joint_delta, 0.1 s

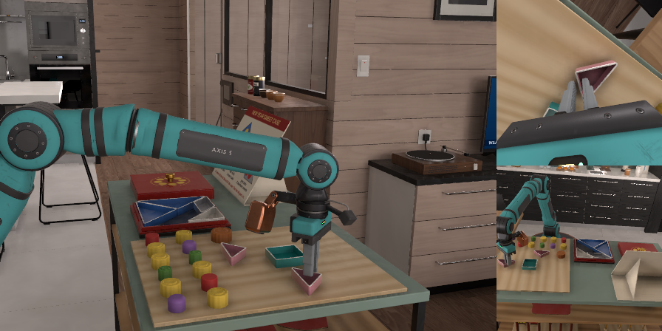R joints 0 26 75 0 78 -147, 916 -4 38, 0 0 -100, -56 -83 0, 14. Camera 666 -1063 512, 10 97 -23, 99 -10 1

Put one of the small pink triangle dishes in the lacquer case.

R500500508500491500500
